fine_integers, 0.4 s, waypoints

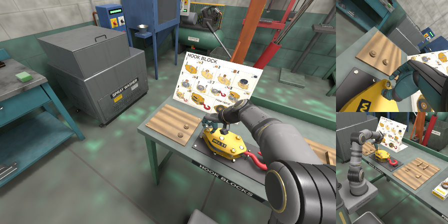R 469 268 68, 0 -2 -100, 34 94 -2, 16, tips 13 19 104, 13 59 105, 5 36 62. Base. Camera 9 203 589, 61 38 -69, 53 -85 0
46876,26846,6777,5378,30919,-265,1603,1270,1918,10415,1268,5943,10504,482,3619,6199,0,0,0

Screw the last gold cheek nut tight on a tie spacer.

47045,26952,6377,-7878,30409,1,1662,1281,1988,10411,1252,5934,10498,471,3627,6218,9,-8,-2
